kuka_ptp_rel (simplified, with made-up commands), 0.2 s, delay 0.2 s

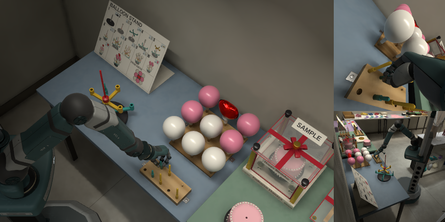R joints -19 45 115 -16 -17, 561 179 66, 6 -16 -98, 84 54 -4, 2, tips 16 37 124, 22 52 125, 4 56 125. Torso joints 637. Base. Camera 574 -632 1597, 1 58 -82, 100 -1 1

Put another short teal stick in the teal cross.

PTP_REL {A1 -0.83, A2 -5.36, A3 1.17, A4 4.12, A5 0.06}
GRIP(0.0)
